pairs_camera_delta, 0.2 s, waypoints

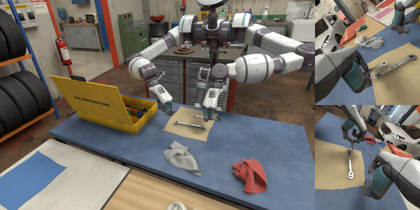R 47 48 1040, 7 86 51, 56 39 -73, 14, tips 24 34 133, 26 82 135, 8 54 93. L 272 76 999, 7 86 51, 37 -50 79, 0, tips 25 -43 133, 27 -71 135, 8 -56 84. Base. Camera 668, -7 -86 -51

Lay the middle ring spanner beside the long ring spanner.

R: position x=-12 y=+0 z=-2 rotation rx=-0.8 ry=-7.1 rz=-4.7 grip=+1 thumb thumb_x=+0 thumb_y=+0 thumb_z=+0 index index_x=+0 index_y=+0 index_z=+0 middle middle_x=+0 middle_y=+0 middle_z=+1 | L: position x=-38 y=-1 z=+17 rotation rx=+0.0 ry=-0.4 rz=-0.2 grip=+1 thumb thumb_x=+0 thumb_y=-4 thumb_z=-1 index index_x=+0 index_y=+4 index_z=-2 middle middle_x=+0 middle_y=+0 middle_z=+0 | base forward=+0 left=+0 turn_left=+0.0
